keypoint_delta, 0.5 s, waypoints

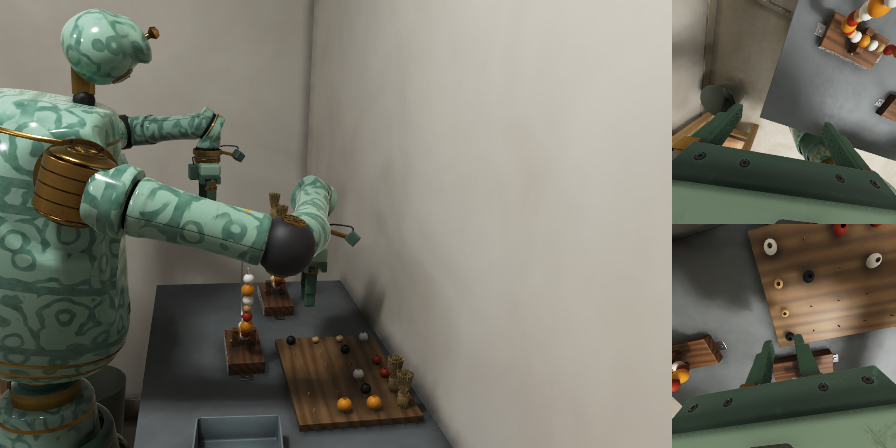R -32 465 1174, -1 100 0, 23 1 -97, 29. L -305 369 1493, 0 100 -1, 36 -1 -93, 110. Base. Camera 583, 1 25 97, 100 -6 0

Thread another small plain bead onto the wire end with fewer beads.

R519567497503499502503500502 L500500500 B500500500
